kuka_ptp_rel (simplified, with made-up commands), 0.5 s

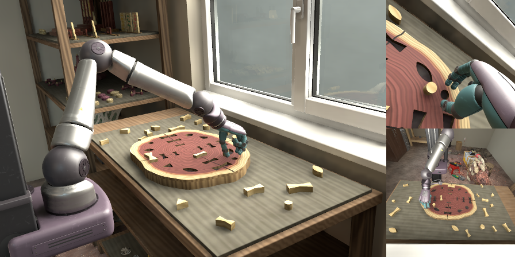R joints -45 43 -57 99 -107 -27 135, 629 47 72, 4 1 -100, 100 -8 4, 29, tips 15 25 124, 23 69 125, 6 69 125, -10 40 67, -22 39 59. Torso joints 516. Base. Camera -94 -978 582, 46 83 -31, 86 -50 -6

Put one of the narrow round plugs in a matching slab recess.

PTP_REL {A1 -4.95, A2 0.78, A3 -3.71, A4 -2.68, A5 -6.07, A6 -5.06, A7 6.13}
GRIP(32.1)
